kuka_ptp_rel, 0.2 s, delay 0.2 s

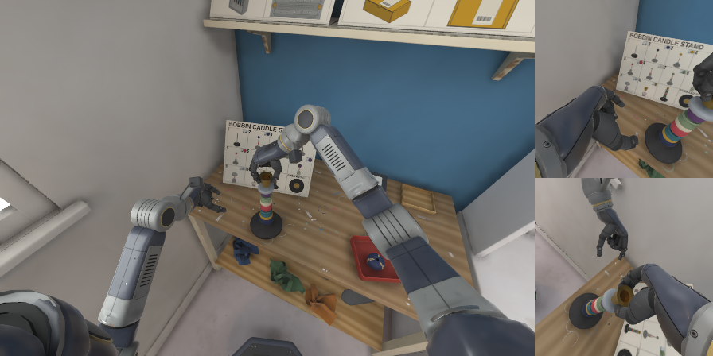R joints 2 68 -42 61 69 -87 -41, 555 54 267, 0 -1 -100, 11 99 -1, 28, tips 14 25 124, 24 68 125, 6 68 125, -10 40 60, -21 40 54. L joints 73 22 -69 114 28 -68 50, 510 205 196, 30 -56 -77, -88 -48 0, 43, tips 16 -7 125, 15 -87 126, 6 -44 74, -10 -40 66, -21 -38 59. Torso joints 601. Base. Camera 116 8 706, 71 7 -70, 10 -100 0

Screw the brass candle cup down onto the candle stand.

R: PTP_REL {A1 -1.58, A2 -1.70, A3 -2.33, A4 6.56, A5 -15.45, A6 -2.59, A7 26.25}
R: GRIP(13.7)
L: GRIP(43.4)
